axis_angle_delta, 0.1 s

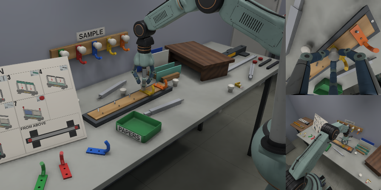R 610 155 73, -1 -1 -100, -87 -49 1, 29, tips 0 -21 146, 21 12 147, -20 11 147. Base. Camera -409 860 662, 73 -50 -47, -55 -83 4

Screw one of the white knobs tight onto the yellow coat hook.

position: 0.0 0.0 0.2; rotation: 0.03 0.00 1.00 17.5; gripper: 3.4; thumb: 0.0 -0.3 -0.1; index: 0.2 0.1 0.0; middle: -0.1 0.1 0.0
